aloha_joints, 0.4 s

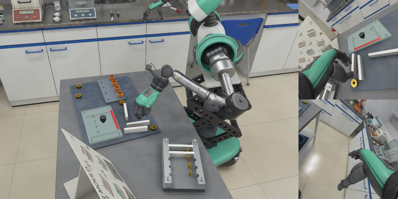R joints 15 79 39 137 86 -99 40, 390 -308 207, 0 0 -100, 100 0 0, 96, tips 15 -12 123, 21 106 124, 4 106 125, -13 107 122, -28 104 102. L joints -19 65 53 123 53 -90 45, 426 504 91, 1 0 -100, -79 -61 -1, 23, tips 15 -28 124, 24 -66 125, 6 -65 125, -10 -40 66, -21 -39 59. Torso joints 162. Base. Camera 398 1369 844, 0 -79 -61, -100 -2 3
[-0.336, 1.138, 0.930, 2.155, 0.922, -1.576, 0.792, 0.24, 0.015, -0.028, 0.124, 0.024, -0.066, 0.125, 0.006, -0.065, 0.125, -0.010, -0.040, 0.066, -0.021, -0.039, 0.059, 0.266, 1.382, 0.674, 2.396, 1.503, -1.719, 0.706, 1.00, 0.015, -0.012, 0.123, 0.021, 0.106, 0.124, 0.004, 0.106, 0.125, -0.013, 0.107, 0.122, -0.028, 0.104, 0.102, 0.162, 0.000, 0.000, 0.000]

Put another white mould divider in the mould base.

[-0.283, 1.343, 0.739, 2.088, 1.074, -1.353, 0.732, 0.24, 0.015, -0.027, 0.124, 0.024, -0.066, 0.125, 0.006, -0.066, 0.125, -0.010, -0.040, 0.066, -0.021, -0.039, 0.059, 0.266, 1.382, 0.674, 2.395, 1.503, -1.719, 0.705, 1.00, 0.015, -0.012, 0.123, 0.021, 0.106, 0.124, 0.004, 0.106, 0.125, -0.013, 0.107, 0.122, -0.028, 0.104, 0.102, 0.162, 0.000, 0.000, 0.000]
